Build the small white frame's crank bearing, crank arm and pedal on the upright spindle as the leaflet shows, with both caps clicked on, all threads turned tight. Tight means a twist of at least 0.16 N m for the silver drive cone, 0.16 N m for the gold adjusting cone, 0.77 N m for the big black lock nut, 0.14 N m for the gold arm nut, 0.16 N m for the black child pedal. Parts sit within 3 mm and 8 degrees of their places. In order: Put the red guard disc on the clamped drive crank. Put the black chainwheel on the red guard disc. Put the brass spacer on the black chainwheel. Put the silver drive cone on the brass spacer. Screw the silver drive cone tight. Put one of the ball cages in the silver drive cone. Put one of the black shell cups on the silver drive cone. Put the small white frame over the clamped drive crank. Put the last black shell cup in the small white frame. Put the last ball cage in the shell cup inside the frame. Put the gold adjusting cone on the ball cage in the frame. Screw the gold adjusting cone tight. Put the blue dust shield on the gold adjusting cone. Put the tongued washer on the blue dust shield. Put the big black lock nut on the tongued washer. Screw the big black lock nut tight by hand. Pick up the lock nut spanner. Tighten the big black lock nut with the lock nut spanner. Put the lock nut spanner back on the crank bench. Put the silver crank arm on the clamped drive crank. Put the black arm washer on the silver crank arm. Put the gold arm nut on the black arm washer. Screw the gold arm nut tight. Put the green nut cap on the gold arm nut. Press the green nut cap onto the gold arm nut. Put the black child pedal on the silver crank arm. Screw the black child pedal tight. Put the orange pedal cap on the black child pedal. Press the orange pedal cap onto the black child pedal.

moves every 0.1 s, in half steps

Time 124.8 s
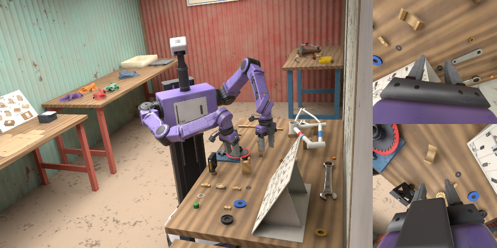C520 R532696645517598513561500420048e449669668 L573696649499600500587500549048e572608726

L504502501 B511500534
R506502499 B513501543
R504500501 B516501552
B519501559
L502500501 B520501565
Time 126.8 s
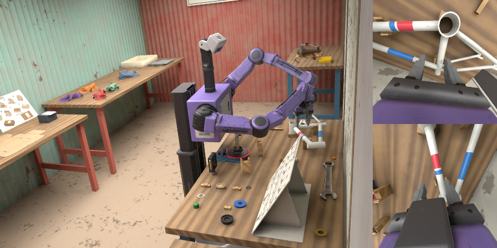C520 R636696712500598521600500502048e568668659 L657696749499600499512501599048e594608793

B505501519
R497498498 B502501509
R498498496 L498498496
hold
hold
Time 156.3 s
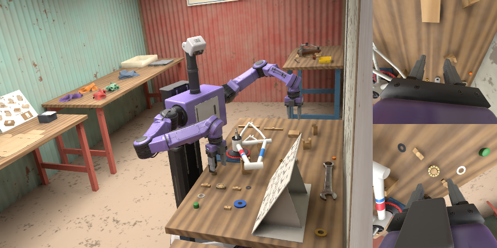C520 R509704627499600500420500440061e427662623 L629691726500600500585500447046e602631805

R502584501e492532507
R502566501e494526505
R502546501
R501522498
hold
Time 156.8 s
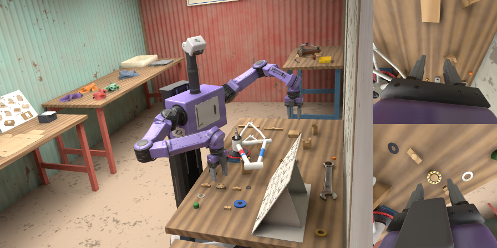C520 R509716627500600500420500439061e426667624 L629691726500600500585500447046e602631805

R500500500
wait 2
R500506500
R500514500
R502526501
R502536501
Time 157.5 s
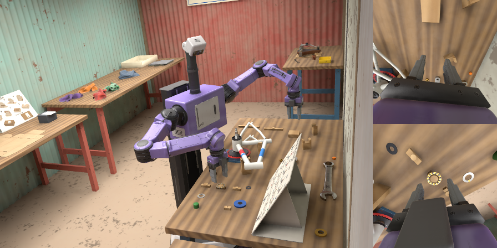C520 R509719627500600500420500440061e426668624 L629691726500600500585500447046e602631805

R502542501
R502542501
R500532503500500497500
R500522503
hold
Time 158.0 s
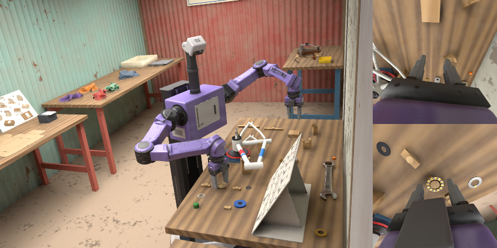C520 R510727627501600500420500440061e425670625 L629691726500600500585500447046e602631805

R500504500
hold
hold
R500500500500500500460
R500500500500500500460
R500500500500500500460
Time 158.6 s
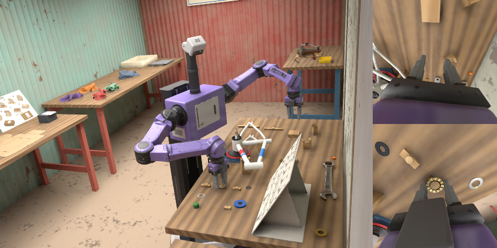C520 R510727627501600500420501440043e425670625 L629691726500600500585500447046e602631805

R500500500500500500490
R500500500500500500490
R500500500500500500490
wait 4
R500488500
R502472504
R511454521500498500500e515496494
R523442545500496500500e531500489
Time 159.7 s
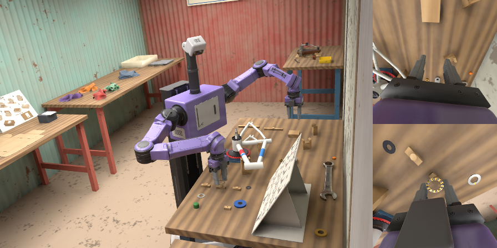C520 R511722629501600500421501439043e426669624 L629691726500600500585500447046e602631805

R539436578500492500500e559502482
R552434603500490500500e581498476
R560436616502488501500e602494475
R560436619502488501500e619484480
R560436619502488501500e622472485
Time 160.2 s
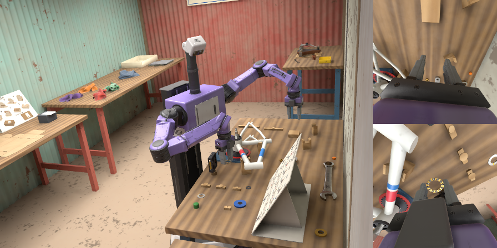C520 R523707653500600500426500433043e445668619 L629691726500600500585500447046e602631805

R559436621500488500500e628458494
R559436621500488500500e635450508
R559436621501488498500e633444521
R560436619503488500500e630440537
R560434619503488500500e622440545
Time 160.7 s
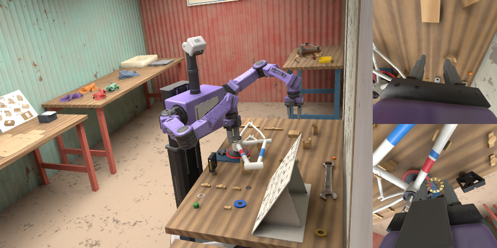C520 R537692681500600499433499426043e476656622 L629691726500600500585500447046e602631805

R558438615503488500500e616444559
R556442608501490498500e603444566
R544456587501492498500e574460554
R529470560501494498500
R515482529
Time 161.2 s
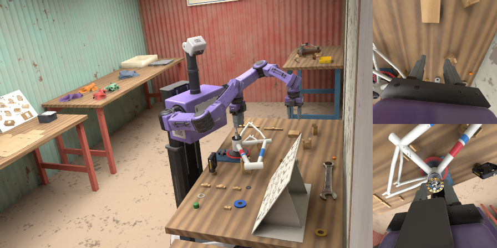C520 R546681701500600499438499421043e497644635 L629691726500600500585500447046e602631805

hold
hold
hold
hold
R489510511
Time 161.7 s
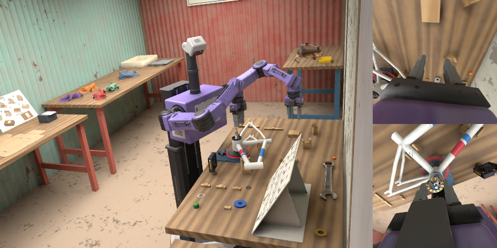C520 R547680702500600500439500421043e498643636 L629691726500600500585500447046e602631805

R475520519
R471530521503500500500e499520494
R481532515e502526497
R490534507e502530497
R498536503e502530497
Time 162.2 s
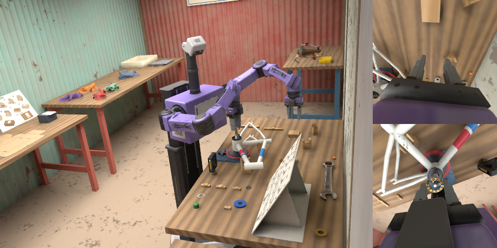C520 R542688705500600501439501421043e498647635 L629691726500600500585500447046e602631805

R500536500e503528500
R500536500e501526498
R500532500e500524497
R500528500e500524497
R499524502e502518501
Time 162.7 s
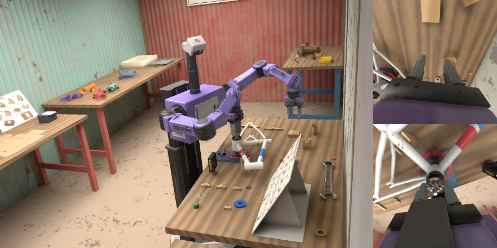C520 R542695705500600501439501421043e499653635 L629691726500600500585500447046e602631805

R497526500e500518500
R497526500e500520500
R498524499e500518500
R500516500e498516499
hold
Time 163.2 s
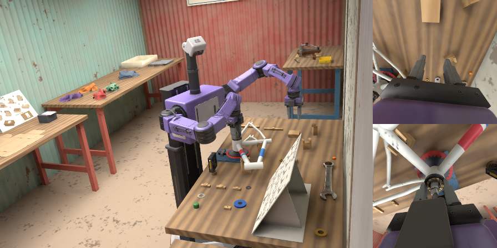C520 R542700705500600501439501421043e498658634 L629691726500600500585500447046e602631805

hold
hold
R500500500
R500500500500500500514
hold
hold
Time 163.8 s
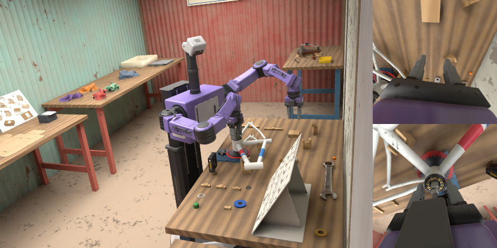C520 R542700706500600501439501421057e498658634 L629691726500600500585500447046e602631805

hold
R500498500
R500490500
R500478500
R500456500
R500438500e500454503
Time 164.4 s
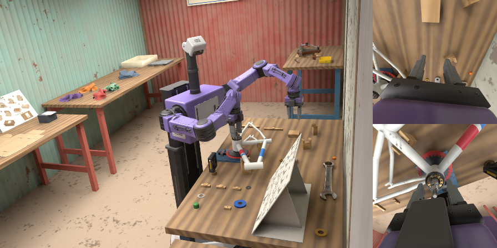C520 R542695705500600501438501421057e498655634 L629691726500600500585500447046e602631805

R500426500e499448504
R499428502e498448506
R499442502e500454510
R500460500
R500480500
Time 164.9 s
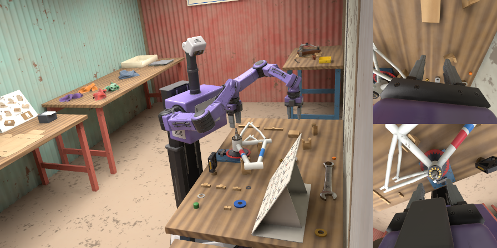C520 R542682706500600501439501421057e498644636 L629691726500600500585500447046e602631805

hold
hold
R500500500
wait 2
R500492500e502492501 L500492500e500492500
R500480500e502480501 L500480500e500480500
R500466500e502466501 L500466500e500464500
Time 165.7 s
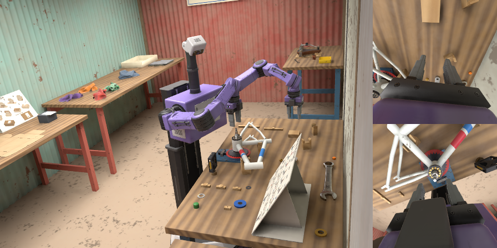C520 R542679705500600501439501421057e498641636 L629690726500600500585500447046e602629805

R500454500e502454501 L500454500e500454500
R500442500e500442503 L500442500e498446499
R500440500e500440503 L500440500e498446499
R499442502e500444503 L500442500e497448500
R500452500e502452501 L500452500e500454500
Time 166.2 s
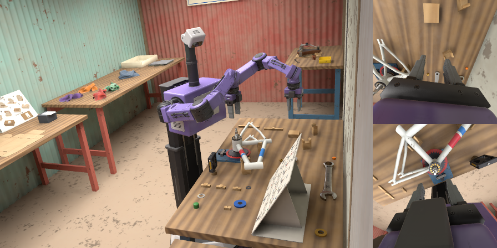C520 R542667706500600501439501421057e498629636 L629677726500600500585500447046e601618805

R500454500e502454501 L500454500e500454500
R500456500e500454500 L500456500e500454500
R500454500e500452500 L500454500e500454500
R500456500e502454501 L499454502e500454500
R500454500e502454501 L499454502e500454500
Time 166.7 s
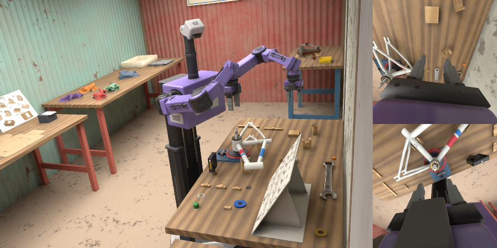C520 R542656706500600501439501421057e498618636 L629666726500600500585500447046e601607805

R500456500e502456501 L500454500e500454500
R500454500e502454501 L500454500e500454500
R500456500e502456501 L500456500e500454500
R500464500e503462500 L500464500e503458500
R500478500 L500478500e503470500
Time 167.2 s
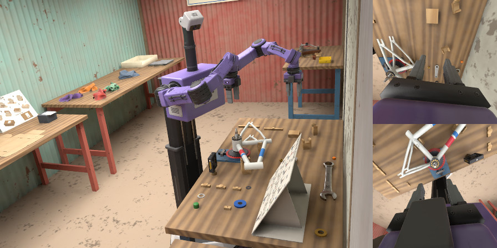C520 R542646706500600501439501421057e498608636 L629656726500600500585500447046e601596805

hold
hold
hold
R500498500
hold
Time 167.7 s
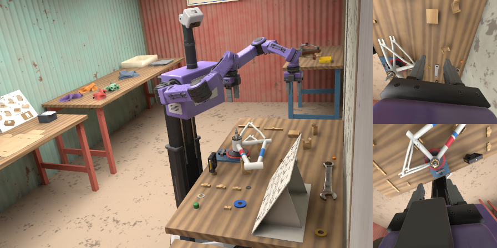C520 R542645705500600501439501421057e498607636 L629655726500600500585500447046e602594805

hold
R493508487499498502503
R486520472499496502500
R474540442500492503500e454548458
R464556419503488502500e432566448
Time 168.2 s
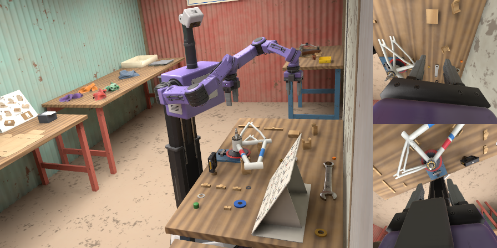C520 R539650699499600501441500419060e494610632 L629655726500600500585500447046e602594805

R454568402502486504500e411580442 Le500506500
R452572395502486504500e399578451
R450572394502486504500e389578458
R450574394501484506500e382574470 Le498496499
R449576396501484506500e381572482
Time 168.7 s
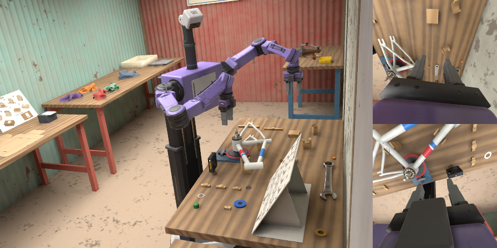C520 R529665677497600503450501413060e470629621 L629655726500600500585500447046e602595805

R450572394499484504500e384558494
R451574397499486504500e389550503
R454568402499486504500e400540509
R464552422499490504500e429526511
R476536446500492503500
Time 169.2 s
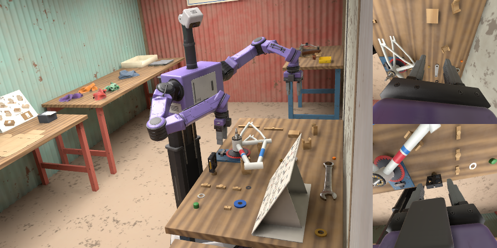C520 R518682653493600504461501408060e446640621 L629655726500600500585500447046e602594805

R489518471499496502500
hold
hold
hold
B500500499
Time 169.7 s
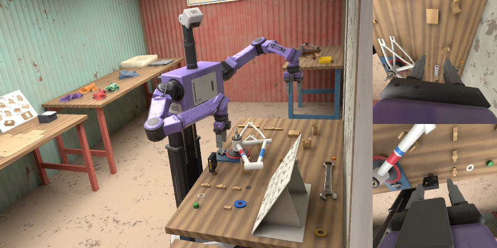C520 R517683651492600503462500408060e443641622 L629655726500600500585500447046e602594805

B496500492
B488500478
L497498500 B480501461
R492496504 B473501446
L493496500 B467502436
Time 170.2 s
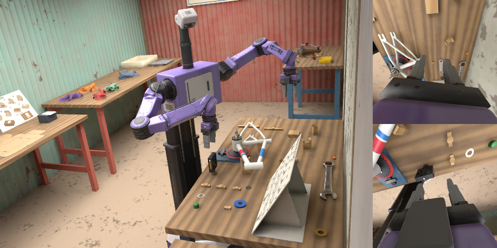C520 R499683654493600504451500413060e425641632 L619655715500600500578500437046e602594798

R494498501 L496498499 B464502430
B463503427
B464503430
B467502437
B472502448
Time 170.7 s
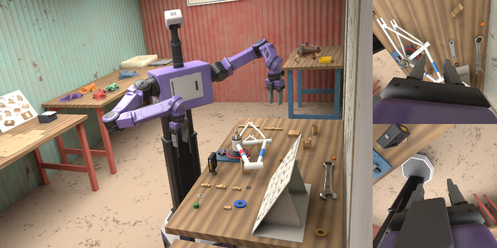C520 R463683669494600506431500428060e386641666 L595655697500600500560500420046e599594781

B479501460
B487501475
R505502496 L506504499 B495500490
B504500491
R505502496 L506502499 B514500482
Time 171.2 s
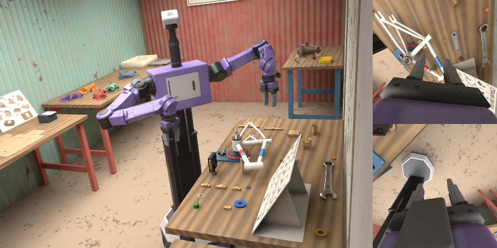C520 R454683673495600506426500433060e375641678 L588655692500600500554500416046e598594775

L501500496 B523500468
R498502493 B531499455
L497502490 B538498444
L496502492 B544498436
B549497431
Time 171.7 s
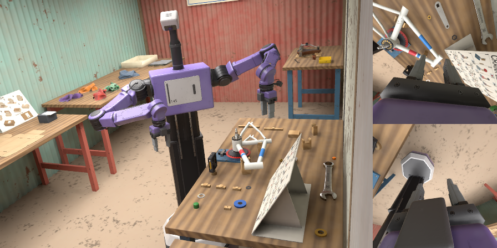C520 R440683658496600507414500449060e365641679 L575655650500600500536500407046e600594736

B553497425
B555496422
R496502499 B555496422
B554496424
R498500503 B551497429
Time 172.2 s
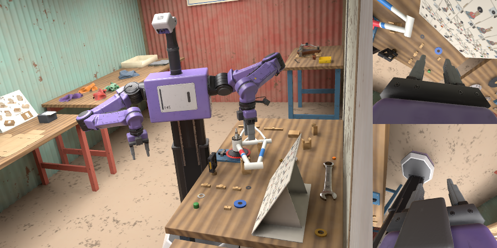C520 R414683641498600508403500475060e348641683 L541655595500600500509500400046e590594671

B547497434
B541497441
B535498451
B527499463
L504496505 B519499475
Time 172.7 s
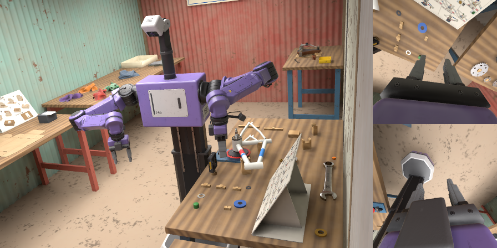C520 R395683635500600509400500494060e337641688 L511655566501600500490501401046e572594628

R505498504 B510499486
L508498506 B503499498
B500499507
B501499513
R501498498 B504499519
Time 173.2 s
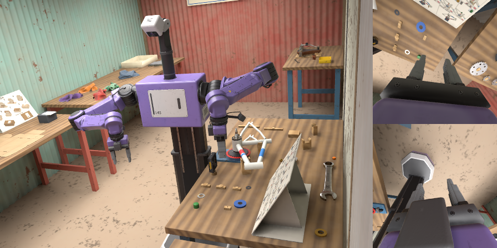C520 R395683634499600508400500493060e336641687 L512655566500600500490500400046e571594625

B505499525
L500500497 B506500532
B507500538
L505498504 B508500543
R503500500 B509500548
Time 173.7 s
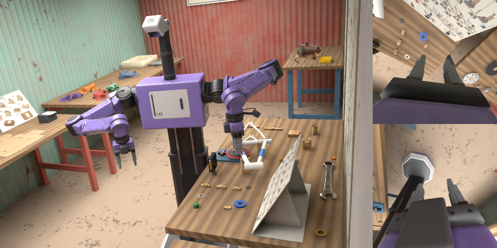C520 R405683620498600508402500480060e338641668 L530655570500600500504500400046e579594635

B510500553
B512500558
B513500564
L502500501 B513500569
B513500573
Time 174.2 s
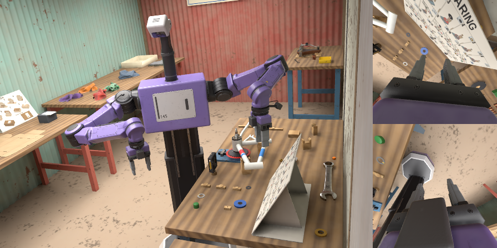C520 R424683602497600508409500458060e348641635 L558655581500600500526500403046e590594655

B514500576
B515501580
L500500500 B516501584
B517501586
B517501587
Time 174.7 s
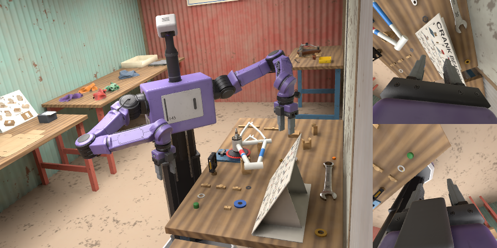C520 R454683586494600506425500434060e372641596 L588655604500600500553500415046e598595685

R502500501 B517501589
L500500503 B517501590
B517501591
B517501592
B517501591
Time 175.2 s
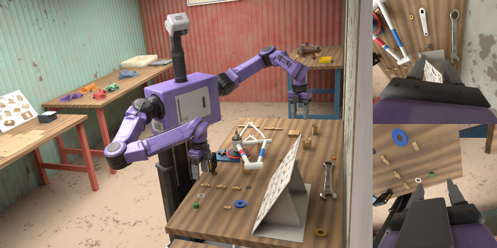C520 R491683580493600504450500414060e410641563 L612655640500600500577500436046e596595719

B517501590
B517501589
B517501587
B516501584
B515501582
